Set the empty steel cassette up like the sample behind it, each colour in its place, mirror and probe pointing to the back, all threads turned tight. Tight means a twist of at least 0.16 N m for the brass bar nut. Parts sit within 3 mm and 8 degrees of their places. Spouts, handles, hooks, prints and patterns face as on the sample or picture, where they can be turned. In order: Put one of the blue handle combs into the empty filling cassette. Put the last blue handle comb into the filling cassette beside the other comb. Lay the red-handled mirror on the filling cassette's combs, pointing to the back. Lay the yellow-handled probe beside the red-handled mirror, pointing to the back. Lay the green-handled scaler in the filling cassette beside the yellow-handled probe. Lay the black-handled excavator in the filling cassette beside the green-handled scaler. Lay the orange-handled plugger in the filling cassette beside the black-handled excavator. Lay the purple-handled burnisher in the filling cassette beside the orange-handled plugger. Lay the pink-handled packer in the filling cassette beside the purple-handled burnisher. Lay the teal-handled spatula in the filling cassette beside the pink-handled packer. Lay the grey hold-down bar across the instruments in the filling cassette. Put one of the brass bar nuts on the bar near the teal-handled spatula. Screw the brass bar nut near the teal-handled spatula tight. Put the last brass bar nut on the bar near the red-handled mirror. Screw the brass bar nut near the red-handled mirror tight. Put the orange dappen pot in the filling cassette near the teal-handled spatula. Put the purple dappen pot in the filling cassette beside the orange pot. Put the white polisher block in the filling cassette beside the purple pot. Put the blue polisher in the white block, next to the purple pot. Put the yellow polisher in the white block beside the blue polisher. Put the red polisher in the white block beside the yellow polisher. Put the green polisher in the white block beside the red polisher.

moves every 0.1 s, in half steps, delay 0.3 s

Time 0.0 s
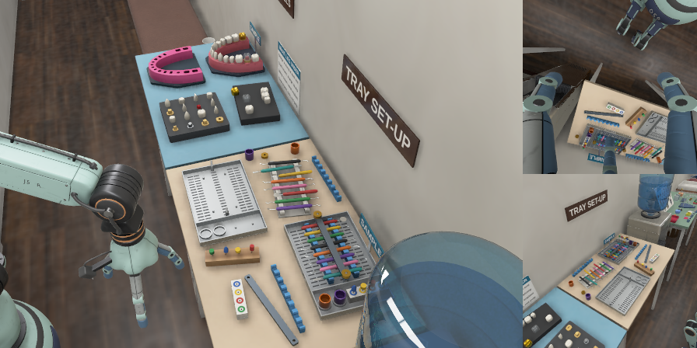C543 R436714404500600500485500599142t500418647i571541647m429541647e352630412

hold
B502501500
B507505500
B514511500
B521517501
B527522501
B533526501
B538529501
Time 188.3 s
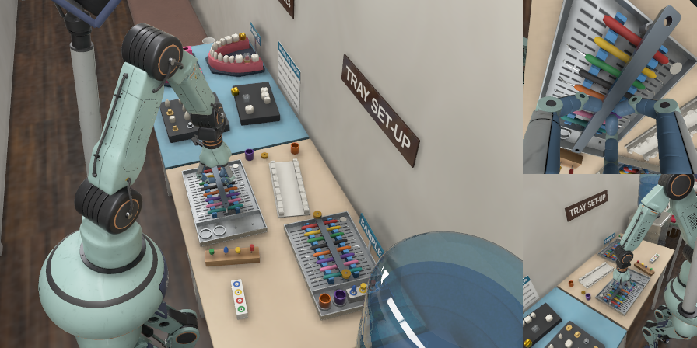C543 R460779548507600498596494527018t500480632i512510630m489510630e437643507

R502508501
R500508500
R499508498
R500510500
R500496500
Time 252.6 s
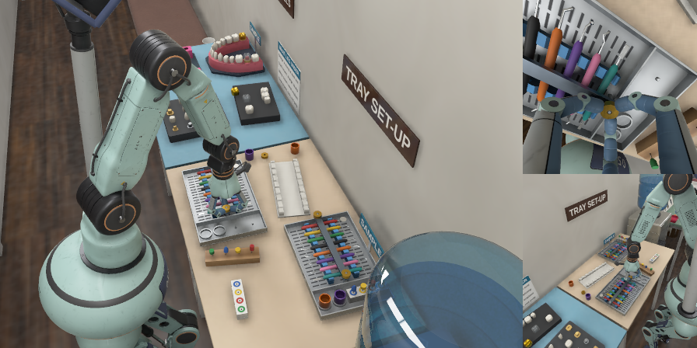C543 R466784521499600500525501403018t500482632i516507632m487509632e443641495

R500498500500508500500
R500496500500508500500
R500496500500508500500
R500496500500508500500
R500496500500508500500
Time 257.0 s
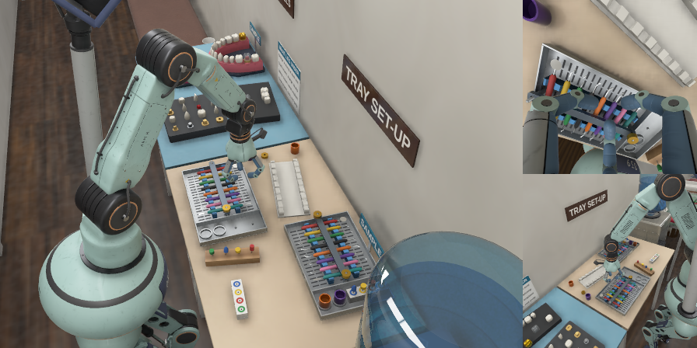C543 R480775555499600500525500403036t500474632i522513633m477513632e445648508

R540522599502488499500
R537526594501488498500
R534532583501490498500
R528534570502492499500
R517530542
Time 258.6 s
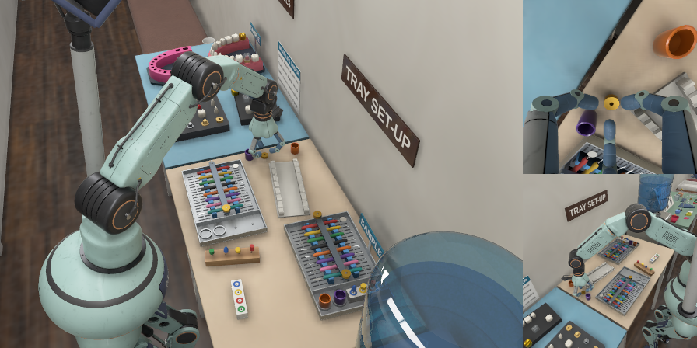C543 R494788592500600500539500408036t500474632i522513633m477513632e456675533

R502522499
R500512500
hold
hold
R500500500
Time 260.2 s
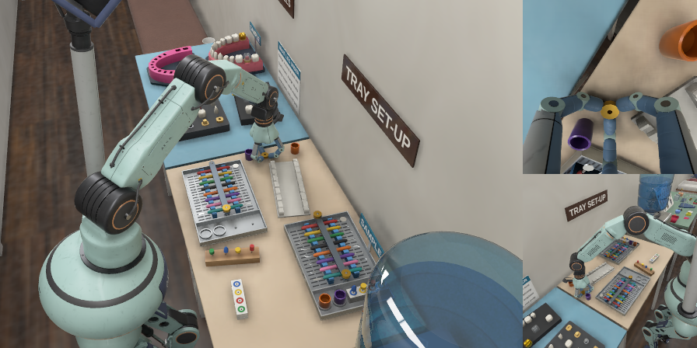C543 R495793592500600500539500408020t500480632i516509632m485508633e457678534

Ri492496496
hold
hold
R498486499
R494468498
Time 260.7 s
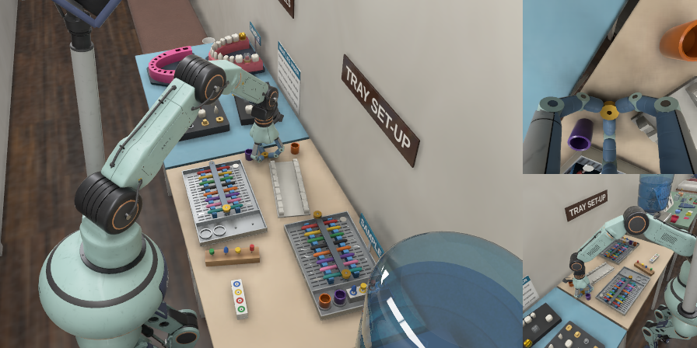C543 R495793592500600500539500408019t500481632i515508632m485508632e457678534

R479444492500502500500
R459428482499504502500
R437434473499506502500
R422448469500506500500
R410464466502508501500
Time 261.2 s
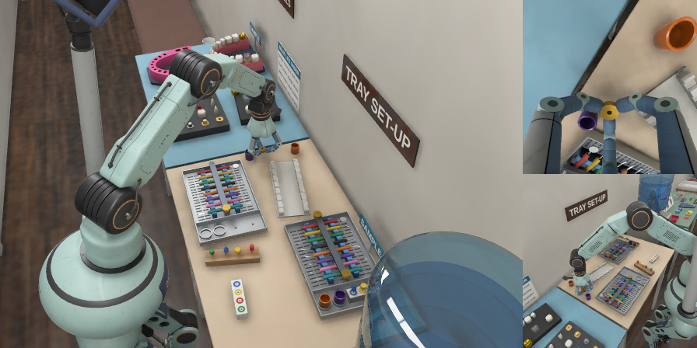C543 R490783590500600500538500407019t500481632i515508632m485508632e453669530

R407478463501510502500
R405492462499510502500
R407502463499508502500
R420514468499508502500
R434524475499506502500
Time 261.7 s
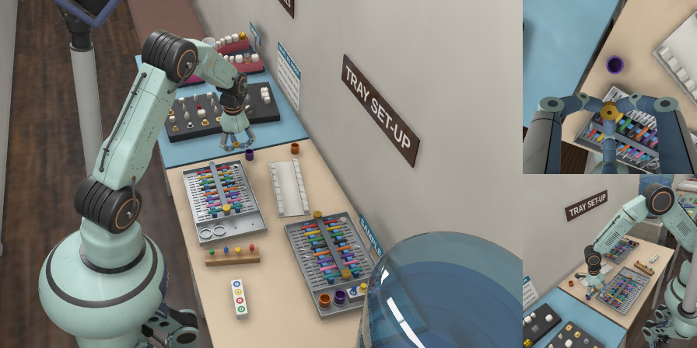C543 R466774580500600501530501405019t500481632i515508632m485508632e440652521

R461526484i492495495m508497496
R485522494499502502500
R496514499
hold
hold
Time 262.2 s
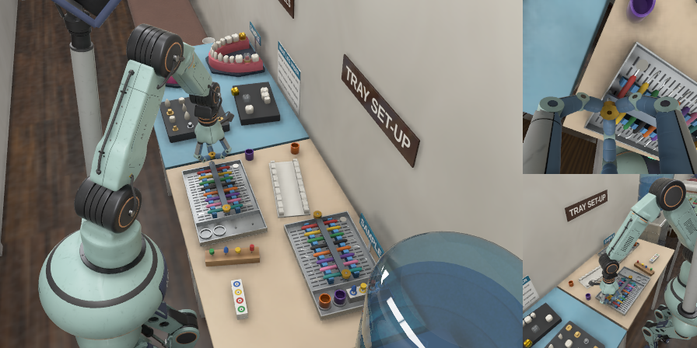C543 R452779574499600501526501404019t500481632i515508632m486508632e436650520

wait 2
R500504500
R498508499
R496510499
R496510499
R498510499
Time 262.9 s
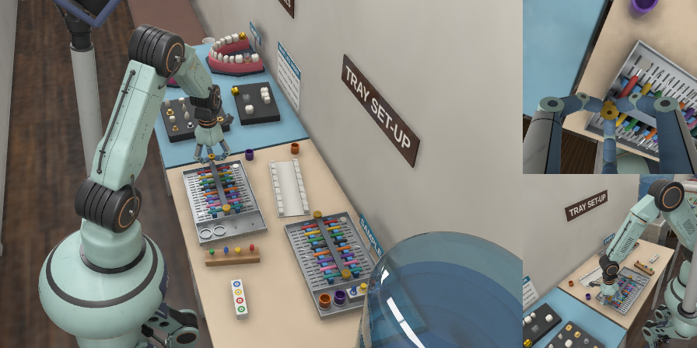C543 R452780574499600501526501403019t500481632i515508632m486508632e436650521

R500512500
R502512501
R500508500
R500500500
hold
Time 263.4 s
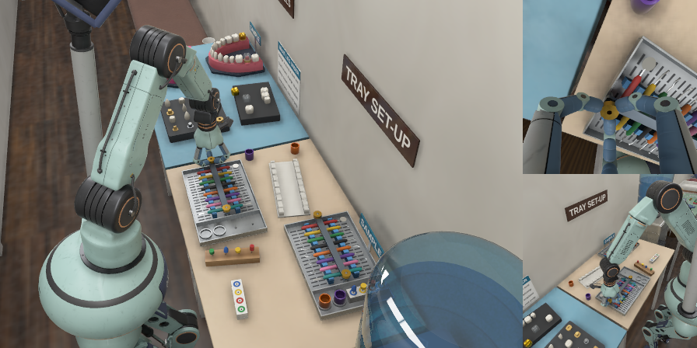C543 R451783574499600501526501403019t500481632i515508632m486508632e437652522

hold
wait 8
R501500502500496500500i493496496m506497497
R501500502501490498500t500502499i497498498m503498498
R501500502501474498500t500499500i501500500m500501500
R501500502500454500500t500497500i502501500m498501500
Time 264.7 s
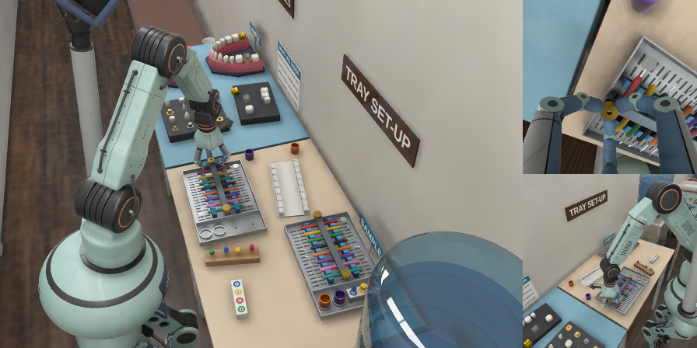C543 R451784574499600501527501404019t500481631i515508632m485508632e437652522

R501500502500428500500t500495500i504502500m497502500
R502500501501406498500t500495500i505503500m495504500
R500500500501396498500t500497501i505503501m495504500
R500500500501394498500i503502501m497503500
R500500500501394498500m499501500
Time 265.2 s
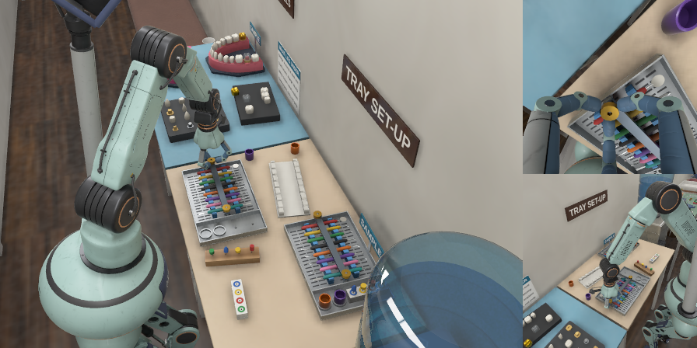C543 R452783574500600501572501431028t500477632i519511632m481510632e437652522

R500500500501394498500
R500500500501394498500
R500500500501396498500
R500500500501396498500
R500500500500394500500
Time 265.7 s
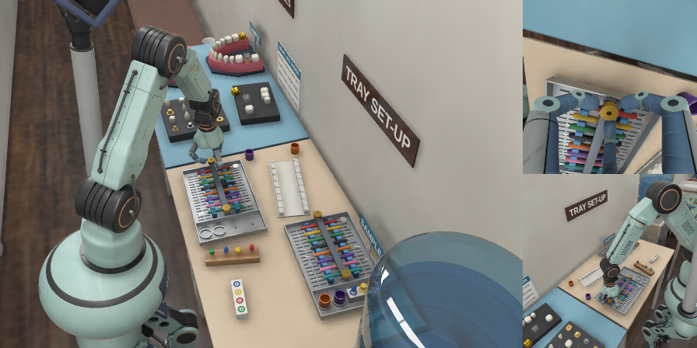C543 R452783575500600502597500523034t500475633i522512633m478513632e437652522

R500500500500396500500
R500500500501396498500
R500500500501396498500
R500500500501396498500
R500502500501396498500
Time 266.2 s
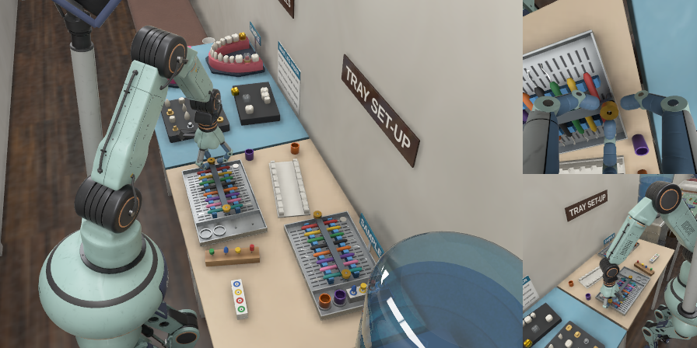C543 R452783574499600502535499594034t500475633i522512633m478513632e437652522

R500500500501394498500
R500500500501394498500
R500500500501396498500
R500500500501394498500
R500500500501394498500
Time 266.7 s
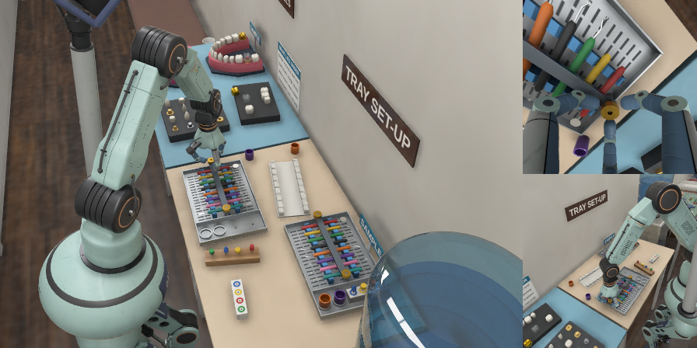C543 R452783574499600501441498581034t500475633i522512633m478513632e437652522

R500500500501394498500
R500500500501396498500
R500500500501396498500
R498500499501396498500
R498500499501396498500
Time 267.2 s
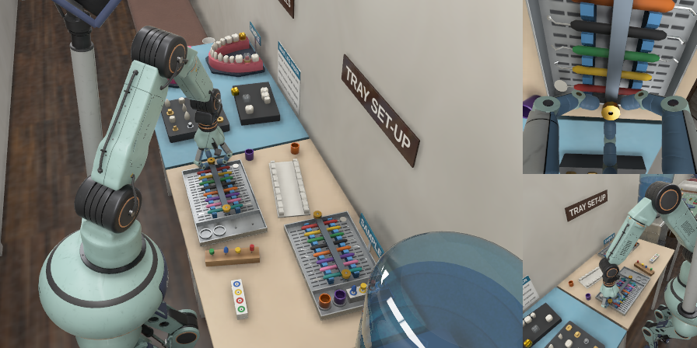C543 R452784575499600501400499494034t500475633i522512633m478513632e437652522

R500500500501398498500
R502500501501416498500
R500500500501438498500
R500500500500468500500
hold
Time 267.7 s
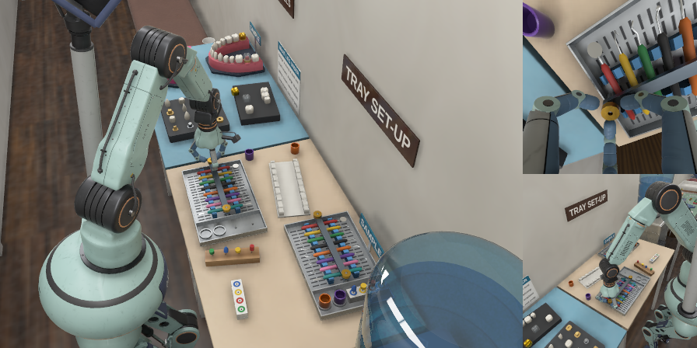C543 R452784575499600501444500417034t500475633i522512633m478513632e437652523

hold
hold
R499500498500504500500t500505500i495498500m504498500
R499500498500510500500
R499500498500526500500t500505500i495497500m504498500
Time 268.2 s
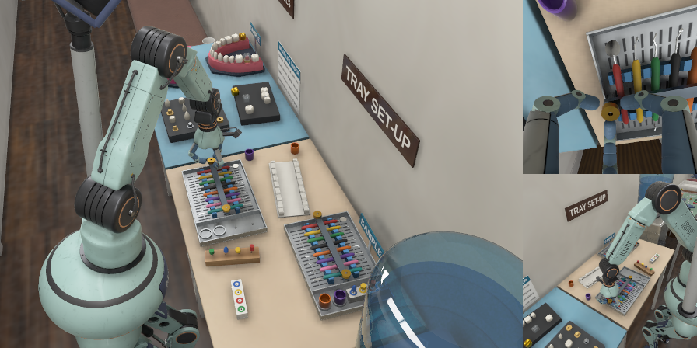C543 R452784575499600501456500410034t500475633i522512633m478513632e437652523

R500500500500546500500t500503500i496497500m504497500
R500500500500572500500t500498500m504497500
R500500500499594502500t500504496i493496494m507496495
R500500500501604502500t500512491i483491485m516491486
R500500500500604500500t500519486i476487476m523487477
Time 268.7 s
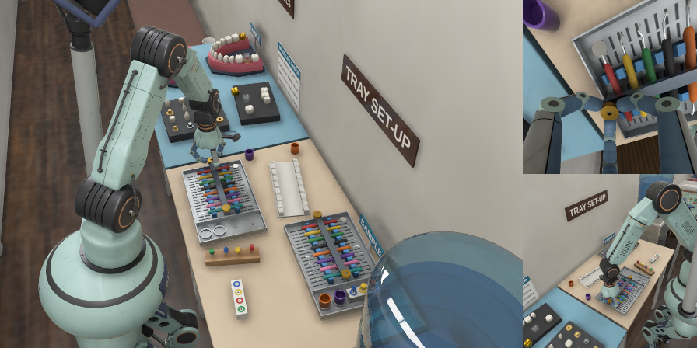C543 R451784574500600501428500431022t500480633i516509633m484509633e437652522

R500498500500604500500t500516490i478488481m522487481
R499496502499604502500t500514491i479490483m521487482
R500496500499604502500t500513492i480491485m520487484
R502496501499606502500t500512492i481492485m518488485
R502496501500606500500t500511493i482493487m517489486
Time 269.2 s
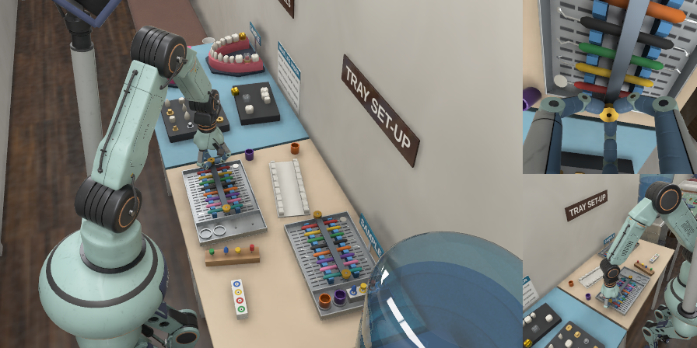C543 R451784574500600501402499520017t500483630i514506630m486509630e437652522

R502498501500606500500t500510494i483494488m516489488
R502496501499602502500t500509494m515490488
R502496501499604502500i484494489m514490489
R502498499499606502500t500508495i485495490m514491489
R502498499501606502500m513491489
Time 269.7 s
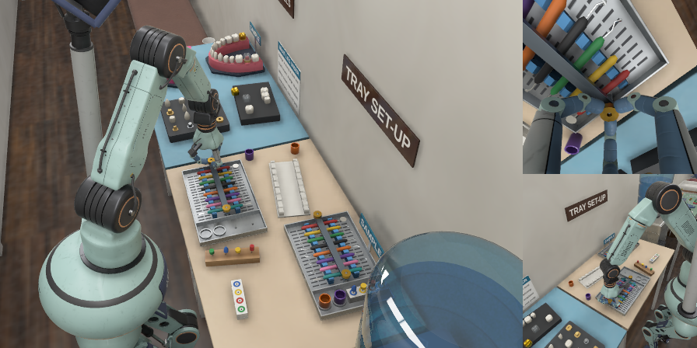C543 R451784574500600500462500593017t500483630i514507631m485509631e436652523

R502498499499606502500t500507495m513491490
R502498499499604502500i486495490
R501498498499604502500
R501498496499604502500
R501498496500606500500
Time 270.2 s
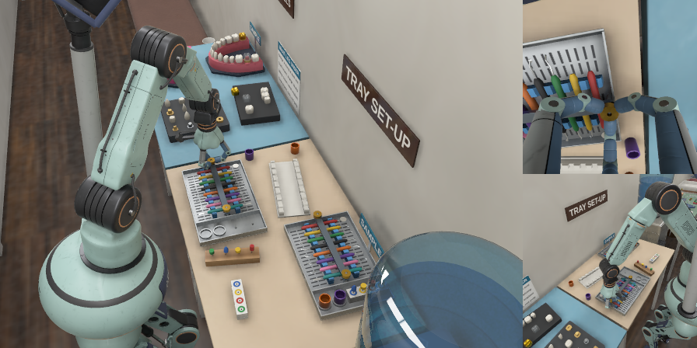C543 R451784575499600500557500582018t500483631i514507631m485509631e437652523

R501498496500604500500
R499498496499604502500
R499498496499606502500t500508495i485495490
R499498496499604502500
R499498496499604502500
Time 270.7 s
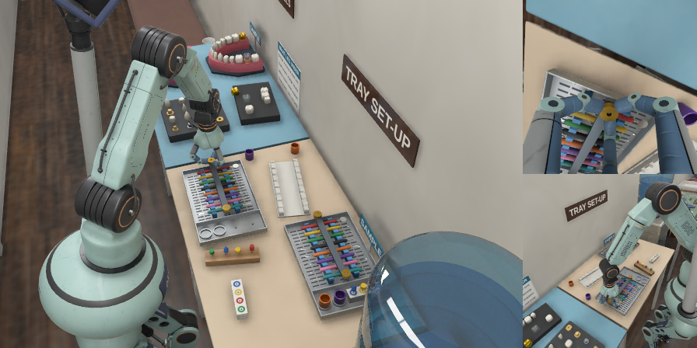C543 R451784575499600500600501498018t500483631i514507631m485509631e437652523

R499498498500604500500
R499498498500604500500
R499496498499604502500
R497496497499600502500
R498498499500582500500
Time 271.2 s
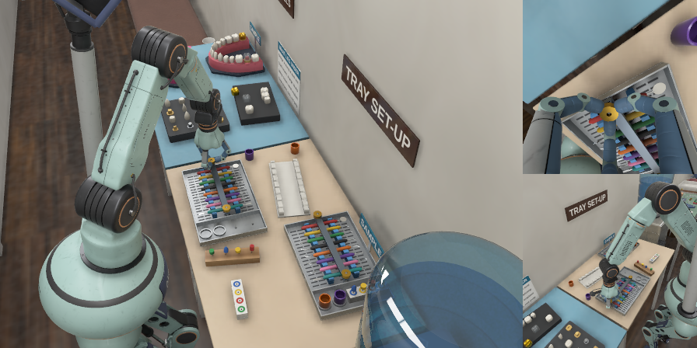C543 R452784574499600501554501416018t500483631i514507631m485509631e437652523

R498498499500560500500
R498496499500532500500
R498498499500510500500
Ri485496490m513492490
hold
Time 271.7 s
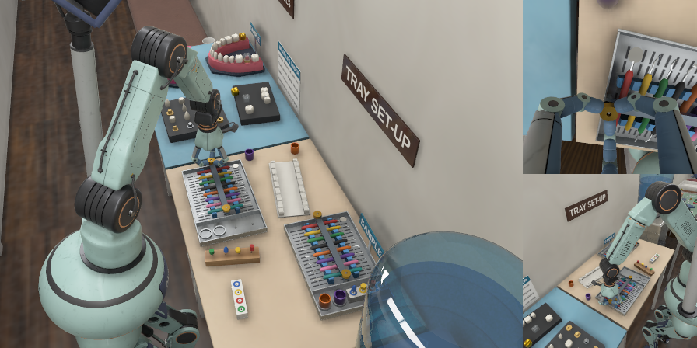C543 R452784574499600501491501400018t500483631i514507631m485508631e437652522

Rt500506496i489497493m510494493
R498496499500496500500t500502499i496499498m504498498
R496496499500488500500t500499500i501500500m499500500
R496496499500472500500t500497500i502501500m498501500
R498498499501452498500t500495500i504502500m496502500
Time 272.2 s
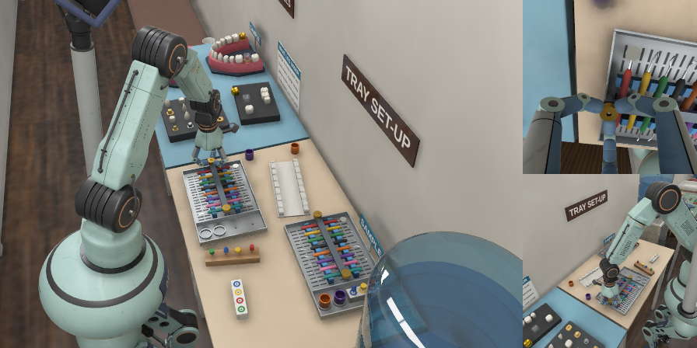C543 R452784574499600501491501400019t500482631i514508632m484509632e437652522

R498500499501426498500t500494500i505504499m495503500
R498500499501406498500t500496501i505504500
R500500500501396498500m498502501
R500500500501396498500t500500501i501501501
R500500500501398498500
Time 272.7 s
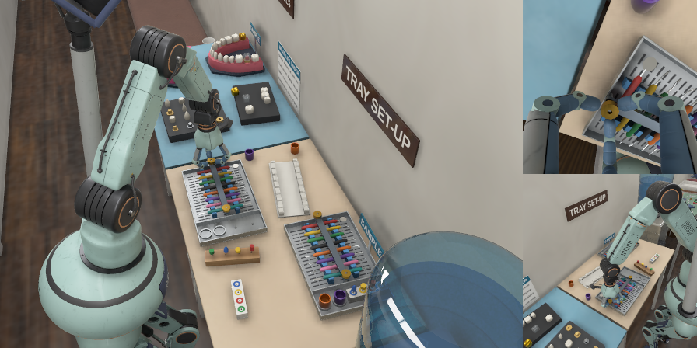C543 R451783574499600501544501410032t500475632i520511632m479511632e436652522

R500500500500396500500
R500500500500396500500
R502500501501396498500
R500500500501394498500
R500500500501396498500
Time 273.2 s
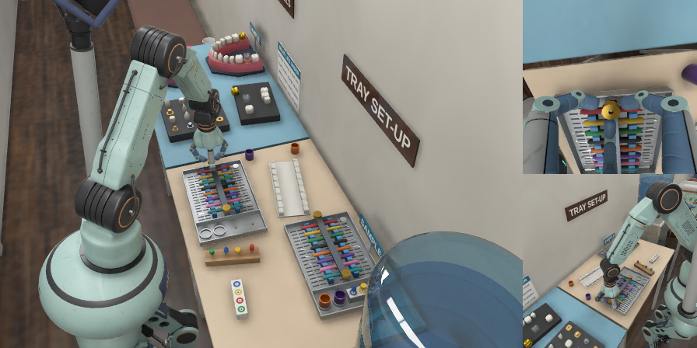C543 R451783574499600501599501486033t500475633i521512633m479513633e437652522

R500500500501394498500
R500500500501396498500
R500500500500398500500
R500500500500394500500
R500500500501394498500
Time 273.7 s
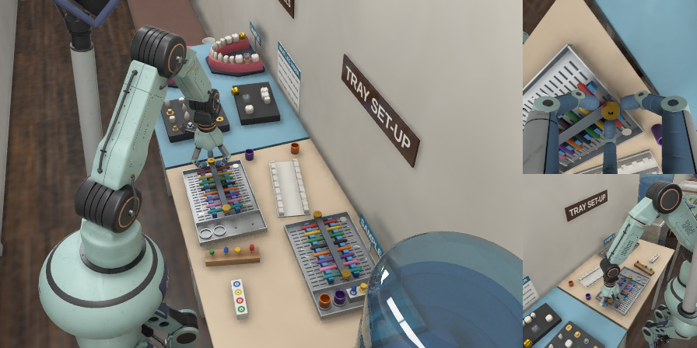C543 R451783574499600501566499575033t500475633i521512633m479513633e436652522

R500500500501396498500
R500500500501396498500
R500500500501396498500
R500500500501396498500
R500500500501396498500
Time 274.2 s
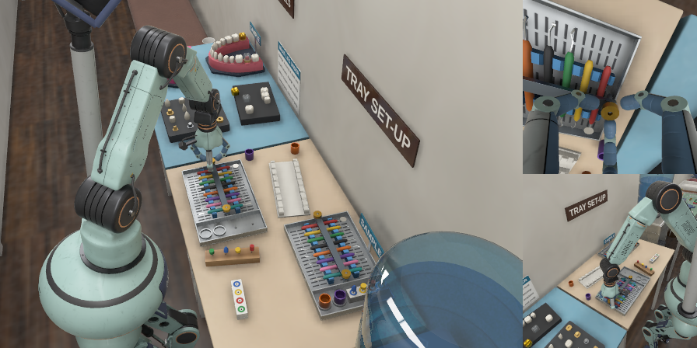C543 R451783574499600501474499597033t500475633i521512633m479513633e437652522

R500500500500396500500
R500500500500396500500
R500500500501396498500
R500500500501396498500
R500500500501396498500
